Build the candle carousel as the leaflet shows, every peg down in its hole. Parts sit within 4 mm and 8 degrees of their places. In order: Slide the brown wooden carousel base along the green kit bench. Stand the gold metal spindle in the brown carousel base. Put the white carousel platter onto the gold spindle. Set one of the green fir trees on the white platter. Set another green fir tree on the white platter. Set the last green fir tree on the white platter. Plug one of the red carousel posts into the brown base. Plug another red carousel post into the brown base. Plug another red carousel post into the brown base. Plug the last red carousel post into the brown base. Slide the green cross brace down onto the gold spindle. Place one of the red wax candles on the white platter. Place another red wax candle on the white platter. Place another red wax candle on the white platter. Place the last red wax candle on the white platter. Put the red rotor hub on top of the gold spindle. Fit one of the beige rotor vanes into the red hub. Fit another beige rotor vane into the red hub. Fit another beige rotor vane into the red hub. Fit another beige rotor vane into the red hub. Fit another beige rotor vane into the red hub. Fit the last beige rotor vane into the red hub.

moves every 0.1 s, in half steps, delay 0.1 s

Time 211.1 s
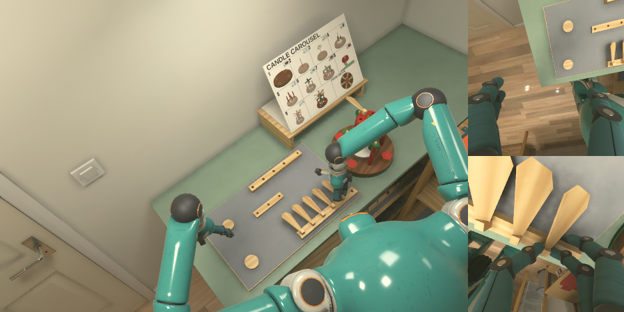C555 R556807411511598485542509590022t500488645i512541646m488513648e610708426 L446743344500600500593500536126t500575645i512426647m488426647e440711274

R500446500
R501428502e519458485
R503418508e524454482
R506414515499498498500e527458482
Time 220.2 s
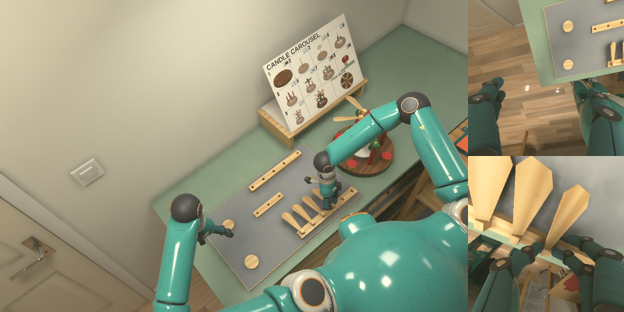C555 R546807403512598484542509590025t500486646i512541646m488514647e599709424 L446743344500600500593500536126t500575645i512426647m488426647e440710274

Rm500495499
Rm500495499
Rm500495499
Rt500501499m500494498
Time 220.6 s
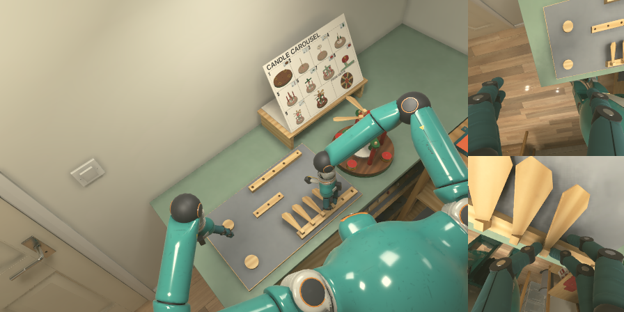C555 R546807403512598484542509590024t500485646i512541646m488511647e599709424 L446743344500600500593500536126t500575645i512426647m488426647e440710274

Rt500502499m500494498
R499498498t500503499m500493497
R499486498t500504499
R500472500
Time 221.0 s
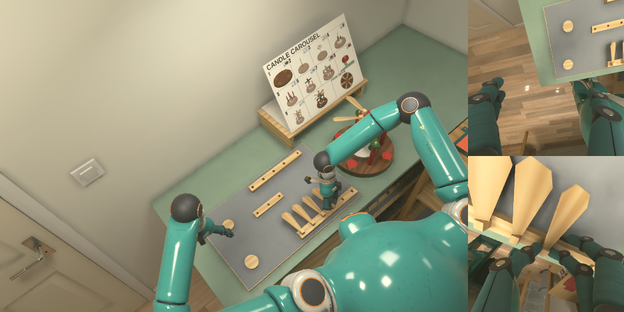C555 R546807403512598484542509590023t500486646i512541646m488510647e599709424 L446743344500600500593500536126t500575645i512426647m488426647e440710274

R501458502
R504450505e517466492
R508444514500494500500
R517444525500482500500
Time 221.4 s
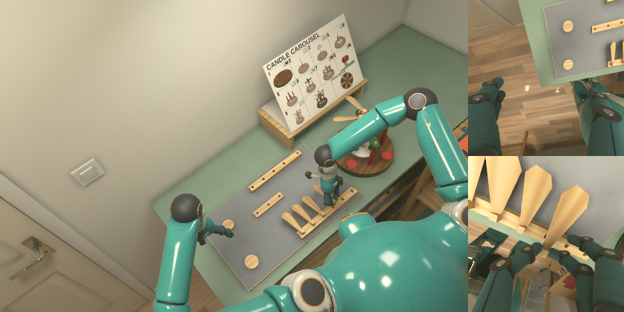C555 R547796405512598484540510591023t500486646i512541646m488509646e603702423 L446743344500600500593500536126t500575645i512426647m488426647e440711274

R525446539500460503500
R534448552500440503500
R543448563500430503500
R545446569501426504500e558486496
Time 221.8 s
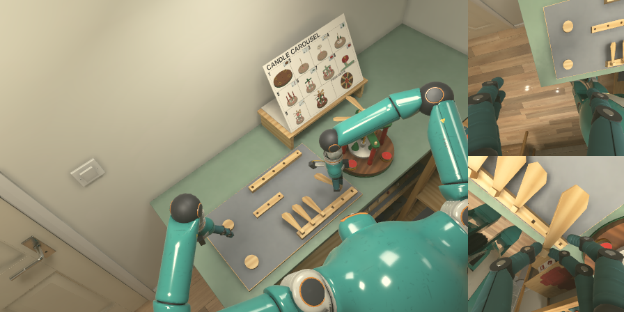C555 R554785415514598490502510599023t500486646i512541646m488509646e614700423 L446743344500600500593500536126t500575645i512426647m488426647e440711274

R546444571500426503500
R547442572500426503500
R549446571497426502500
R549444571497426502500
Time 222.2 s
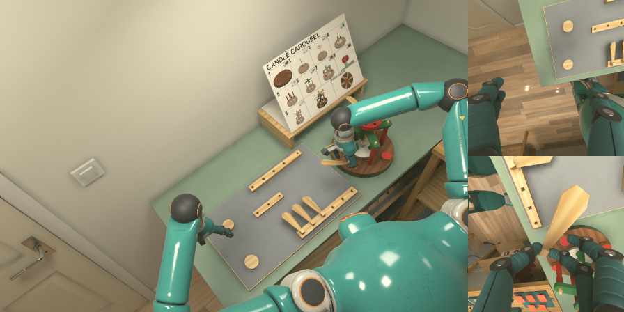C555 R564772430514599498450509586023t500486646i512541646m488509646e627698422 L446743344500600500593500536126t500575645i512426647m488426647e440711274

R549444571497426502500e552494489
R547444572498428501500
R546442571497426502500
R545446569496426501500
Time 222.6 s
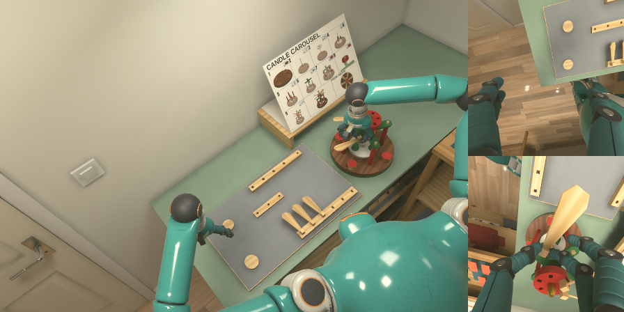C555 R575760446512599504413508548023t500486646i512541646m488509646e638698420 L446743344500600500593500536126t500575645i512426647m488426647e440710274

R540456560496432501500
R532470546497442500500
R520494530500466500500
R510514517500488500500
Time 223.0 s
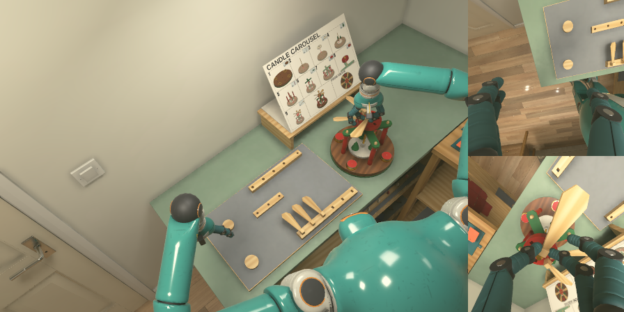C555 R582754456509599506401508510023t500486646i512541646m488509646e643699419 L446743344500600500593500536126t500575645i512426647m488426647e440710274

R504516509
hold
hold
hold
R499502498500500497500
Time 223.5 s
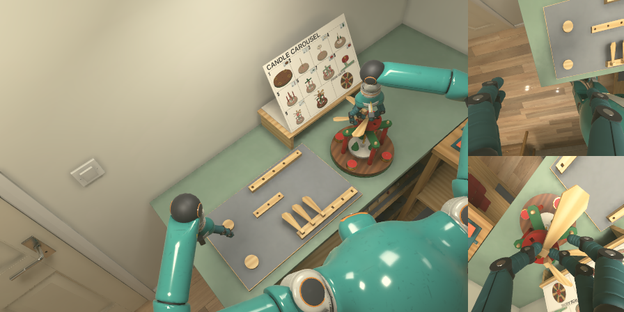C555 R582756457509599506401508509023t500486646i512541646m488509646e643700420 L446743344500600500593500536126t500575645i512426647m488426647e440710274

R497504500498500494500
R497504500497500492500e484494502
R497504500498500494500
R497504500499498496500
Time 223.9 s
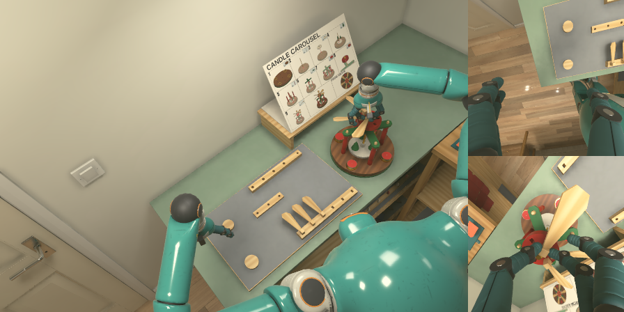C555 R582756457513599505401512509023t500486646i512541646m488509646e640700420 L446743344500600500593500536126t500575645i512426647m488426647e440710274

R500504500499498496500
R500502500498500497500
hold
hold
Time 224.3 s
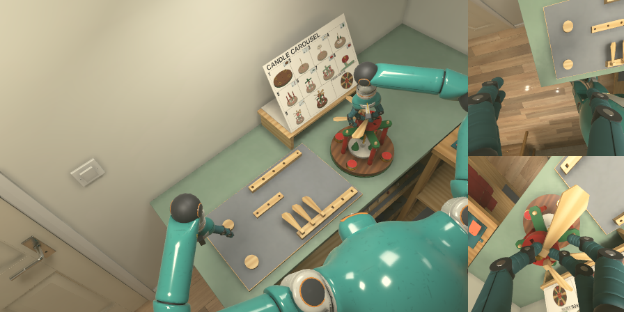C555 R582757457515599504402515508023t500486646i512541646m488509646e638700421 L446743344500600500593500536126t500575645i512426647m488426647e440711274

hold
R501506502
R502512503498500501500
R501514502
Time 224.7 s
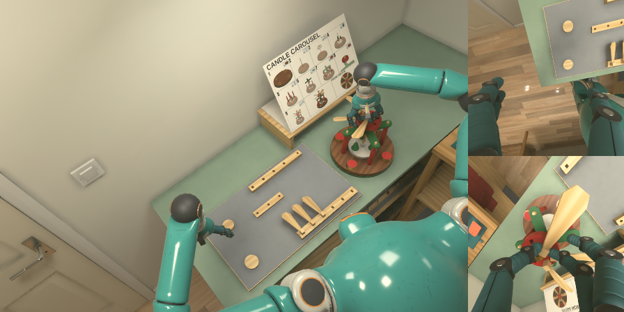C555 R582758457515599503401515508023t500486646i512541646m488509646e639700421 L446743344500600500593500536126t500575645i512426647m488426647e440711274

R500514500
R500518500
R500520500
R500514500
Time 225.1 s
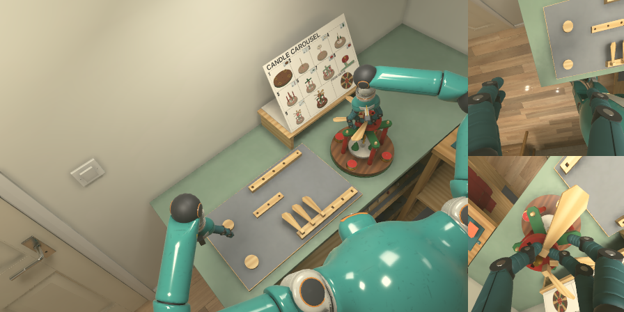C555 R582762457515599503401515508023t500486646i512541646m488509646e639702422 L446743344500600500593500536126t500575645i512426647m488426647e440711274

hold
hold
Rt500498500m500503500
Rt500496500
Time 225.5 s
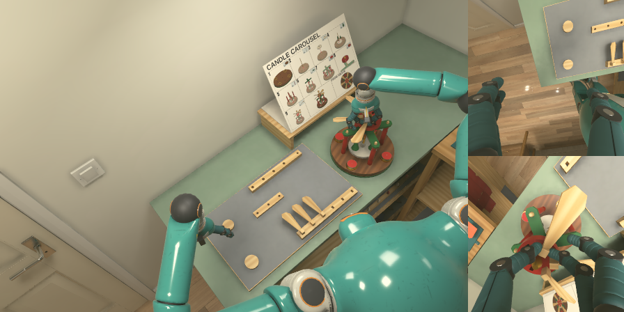C555 R582762457515599503401515508023t500485646i512541646m488510646e639702422 L446743344500600500593500536126t500575645i512426647m488426647e440710274

Rt500496500
Rm500503499
Rt500501500
Rt500502500m500504500
Rm500505501
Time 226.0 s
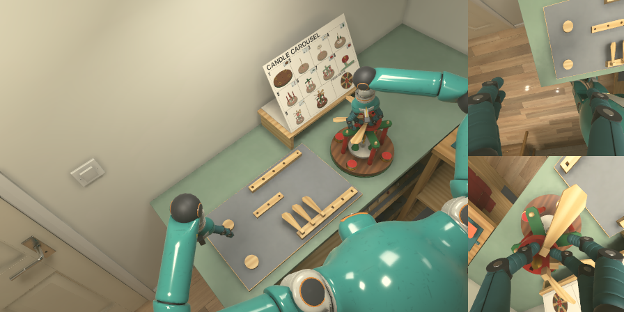C555 R582763457515599503401515508028t500482646i512541646m488514645e639702422 L446743344500600500593500536126t500575645i512426647m488426647e440711274

Rt500502500m500505501
Rt500501500m500504501
hold
hold
R499474498
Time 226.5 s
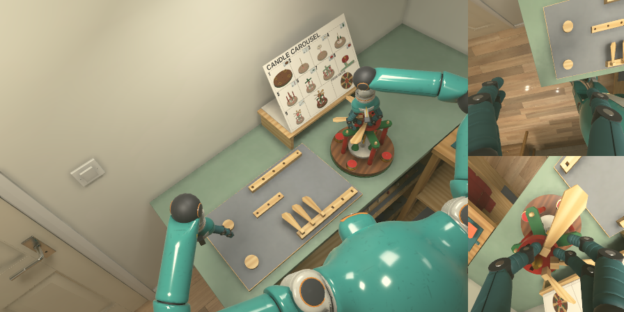C555 R582762457515599503401515508029t500484646i512541646m488519647e639702422 L446743344500600500593500536126t500575645i512426647m488426647e440711274

R496446495
R485434481500502500500e489468488
R472442463502510499500
R466468455504534499500
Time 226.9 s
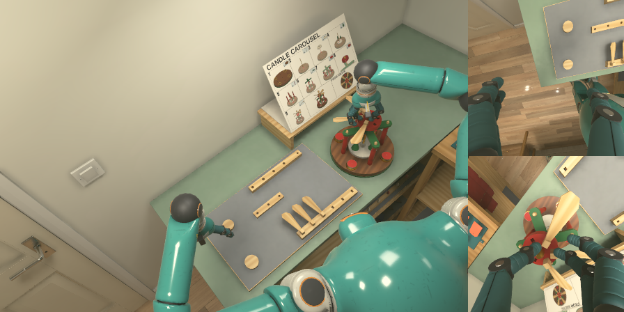C555 R580752454515599503402515510029t500484646i512541646m488519647e637697420 L446743344500600500593500536126t500575645i512426647m488426647e440711274

R464496452506560501500
R455522441506572501500e473486498
R444534427506574501500e463484498
R439540416507574500500
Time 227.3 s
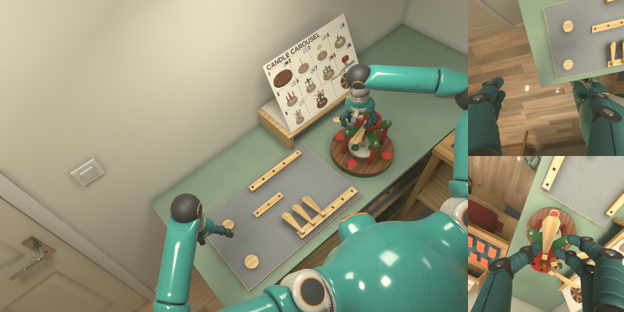C555 R571752443515599500415513550029t500484646i512541646m488519647e631693419 L446743344500600500593500536126t500575645i512426647m488426647e440711274

R438542414506574498500
R437540417506576498500
R438540419506576498500e440484493
R439540416503574498500e434484490
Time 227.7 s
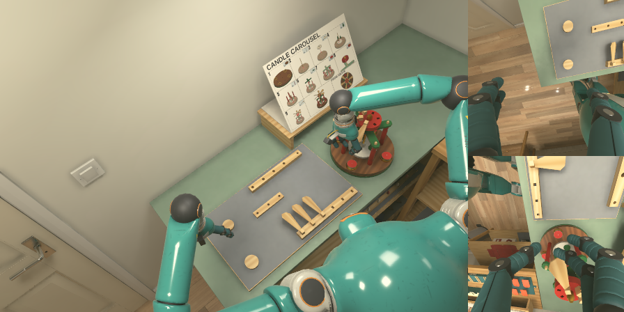C555 R557761424516599495454512588029t500484646i512541646m488519647e619691419 L446743344500600500593500536126t500575645i512426647m488426647e440711274

R439538416503574498500
R440538420505576496500
R444540427502574496500
R456542438502568496500e446496485
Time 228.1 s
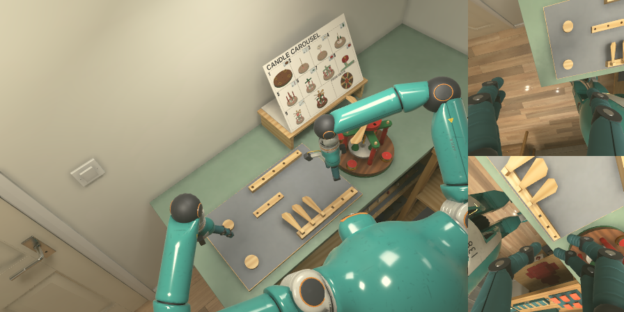C555 R544769407515598489507510599029t500484646i512541646m488519647e604689416 L446743344500600500593500536126t500575645i512426647m488426647e440711274

R465548451500560497500e453500488
R472564463500536500500
R478582471500512500500
R487588482
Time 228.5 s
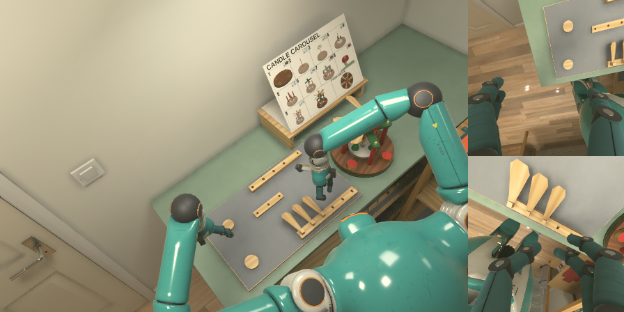C555 R536781397512598484540509591029t500484646i512541646m488519647e593692415 L446743344500600500593500536126t500575645i512426647m488426647e440711274

R494588492
R500572497e478534507
R502552499e484524505
R501526502e491512502
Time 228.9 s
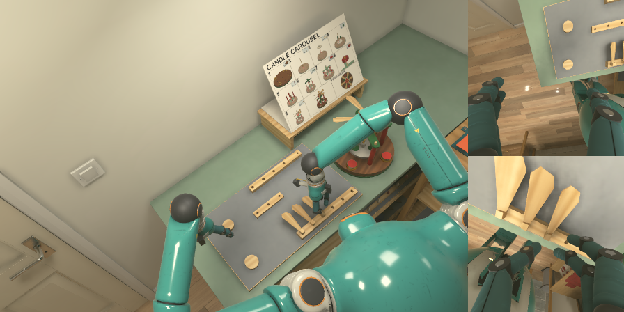C555 R535798395513598485540509591029t500484646i512541646m488519647e588700416 L446743344500600500593500536126t500575645i512426647m488426647e440710274

R500512500e497506502
R498498501
hold
R502502499
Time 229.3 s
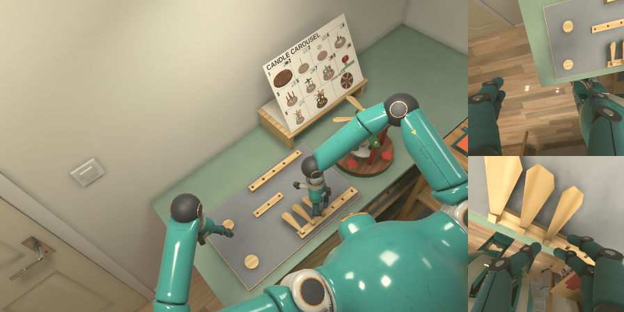C555 R535801395512598485540509591029t500484646i512541646m488519647e587701417 L446743344500600500593500536126t500575645i512426647m488426647e440711274

R501514502498502501500
R501528502
R501532502
R500526500501502502500
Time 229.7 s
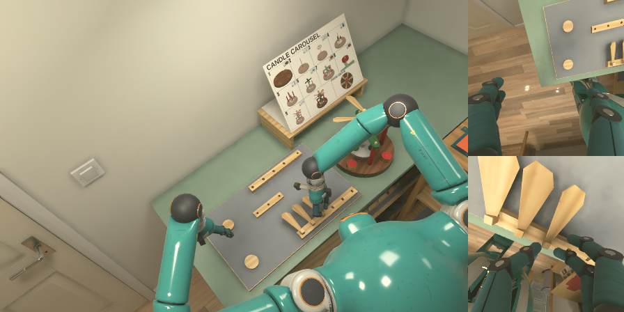C555 R536805395512598484541510591029t500484646i512541646m488519647e586704418 L446743344500600500593500536126t500575645i512426647m488426647e440711274

R499516498
hold
hold
hold
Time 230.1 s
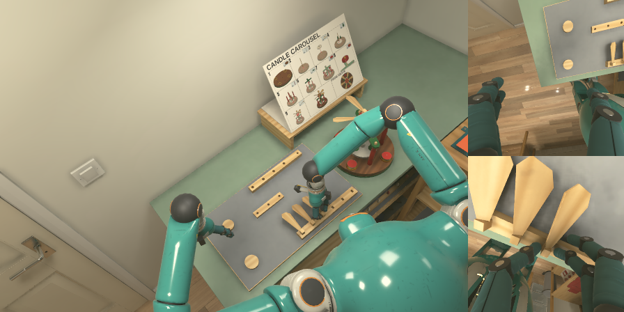C555 R535808395511598484542510590029t500484646i512541646m488519647e586705418 L446743344500600500593500536126t500575645i512426647m488426647e440711274

Rt500504500m500497501
hold
Rt500503500
Rm500495499
Rm500495499
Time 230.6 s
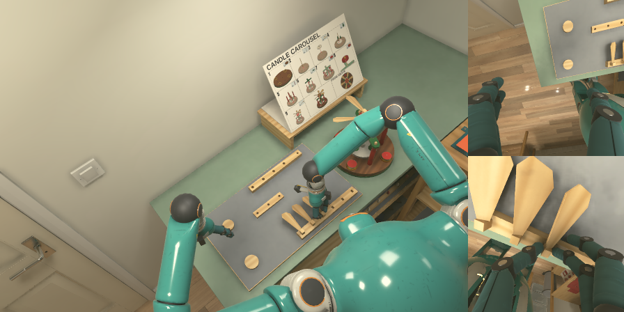C555 R535808395511598484542510590024t500488646i512541646m488516647e586705418 L446743344500600500593500536126t500575645i512426647m488426647e440711274

Rm500495499
Rm500495499
hold
Rt500501499m500495499
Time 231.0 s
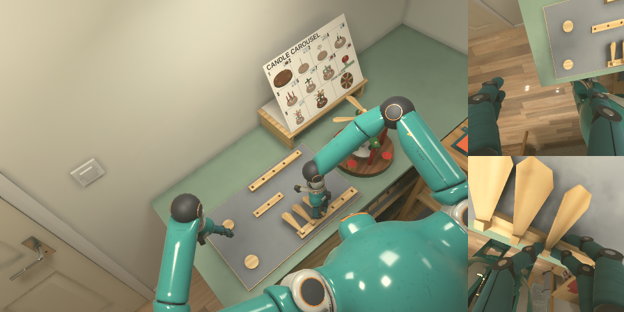C555 R535808395511598484542510590023t500487646i512541646m488512647e586705418 L446743344500600500593500536126t500575645i512426647m488426647e440711274

hold
Rt500502498
R500500500
R500498500t500503499
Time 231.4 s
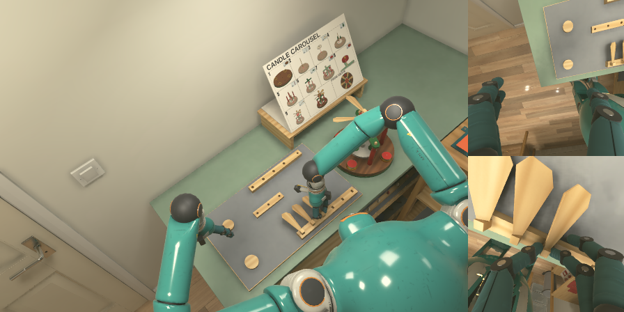C555 R535808395511598484542510590022t500487645i512541646m488512647e586705418 L446743344500600500593500536126t500575645i512426647m488426647e440711274

R500486500
R500470500
R500448500
R500428503e522458489
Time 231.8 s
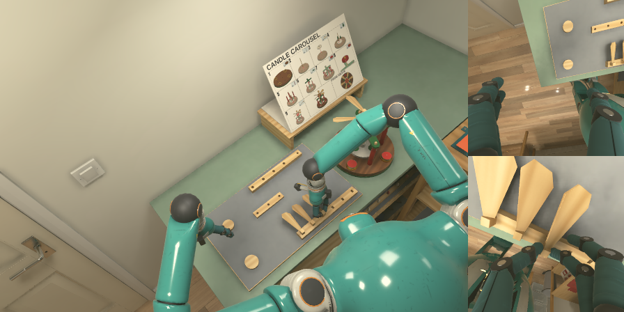C555 R535801395511598484542510590022t500487645i512541646m488512647e588701417 L446743344500600500593500536126t500575645i512426647m488426647e440711274

R500418503e525452486
R500414500e526454485
R500414500
R500410503
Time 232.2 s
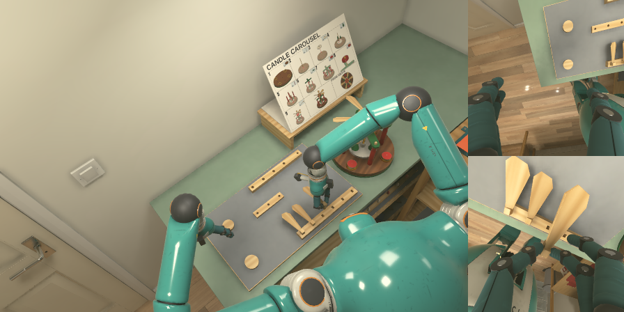C555 R535783395511598484542510590022t500487645i512541646m488512647e594691414 L446743344500600500593500536126t500575645i512426647m488426647e440711274

R505414506
R511414514500498497500
R520426523502484499500
R526442528500466500500e533484497
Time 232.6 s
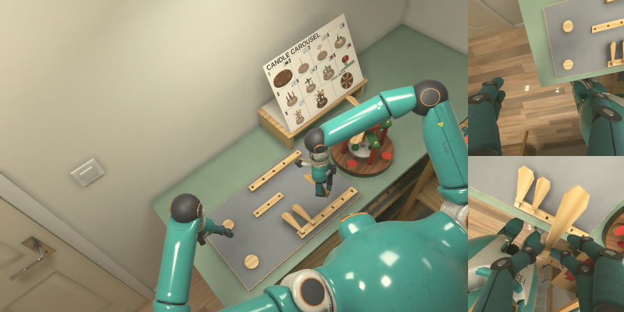C555 R538765398512598485537510592022t500487645i512541646m488512647e601685412 L446743344500600500593500536126t500575645i512426647m488426647e440711274

R528460534500450500500e528492501
R529470535500436500500
R536476541500430500500
R542480546498428501500
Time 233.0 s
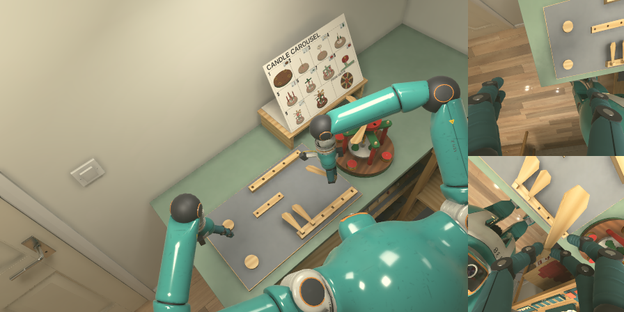C555 R545758406516598492495509599022t500487645i512541646m488512647e608685414 L446743344500600500593500536126t500575645i512426647m488426647e440711274

R547482549500428503500e548508511
R547482549501428502500
R547480549500428500500
R547482549498428501500
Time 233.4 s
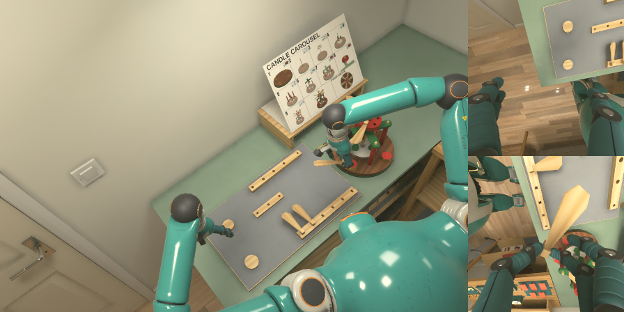C555 R555754417516599501445508583022t500487645i512541646m488512647e619687416 L446743344500600500593500536126t500575645i512426647m488426647e440710274

R547480552498428501500
R547480552498428501500e558510501
R547480549498428501500
R547480549498428501500
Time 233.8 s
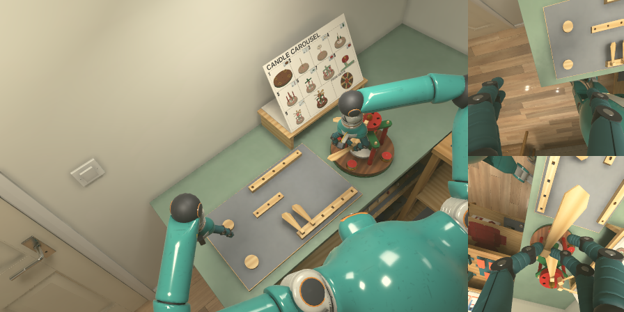C555 R565749428512599508410507544022t500487645i512541646m488512647e632691417 L446743344500600500593500536126t500575645i512426647m488426647e440711274

R549480551498428501500
R547482552497428500500
R549482551497428500500
R547482549497428500500e547514489
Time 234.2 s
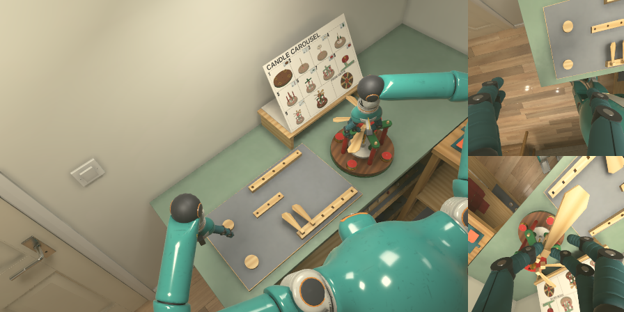C555 R576745439505599512401506492022t500487645i512541646m488512647e645696417 L446743344500600500593500536126t500575645i512426647m488426647e440711274

R546482551497428500500e542512489
R543482547497428500500e537512489
R537488539497428500500
R530496533497430500500
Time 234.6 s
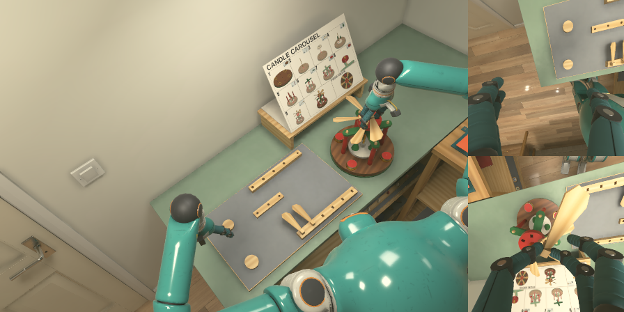C555 R585742449499599511418505443022t500487645i512541646m488512647e653698414 L446743344500600500593500536126t500575645i512426647m488426647e440711274

R530506533499440498500
R531520534499454498500
R527544529500474500500
R519564521500490500500
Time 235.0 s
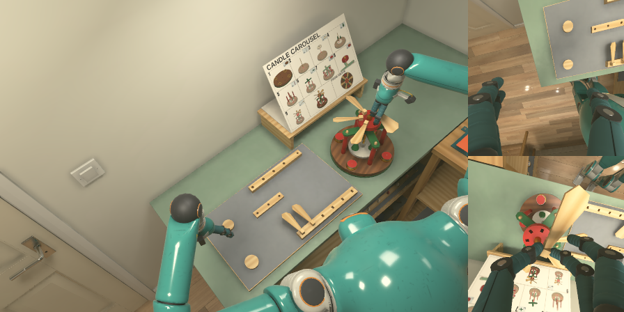C555 R591746455495599510442505419022t500487645i512541646m488512647e657703414 L446743344500600500593500536126t500575645i512426647m488426647e440711274

R511560512
R504542502
R500520500
R499506498
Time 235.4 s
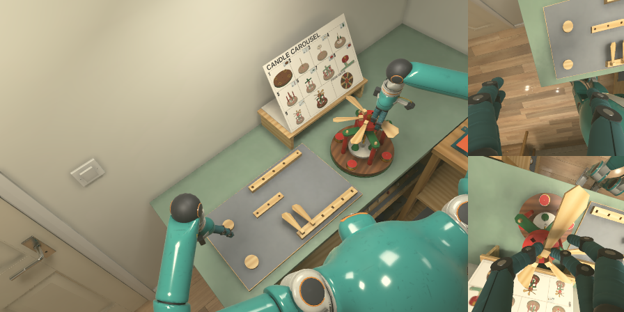C555 R593756457496599510443506418022t500487645i512541646m488512647e659707415 L446743344500600500593500536126t500575645i512426647m488426647e440711274

hold
hold
R497504500
R496506498499500498500
R497506500e491492502
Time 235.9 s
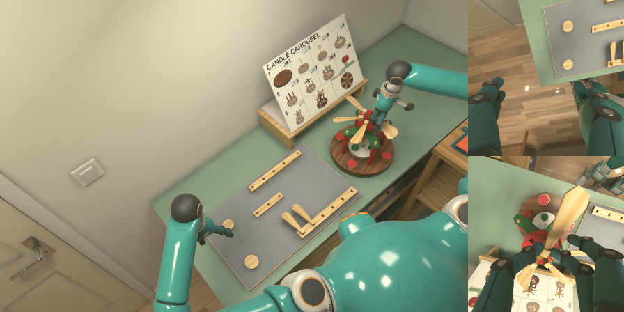C555 R592757457496599510442506418022t500487645i512541646m488512647e659707415 L446743344500600500593500536126t500575645i512426647m488426647e440711274

Re496490498
hold
hold
R502502499502502499500
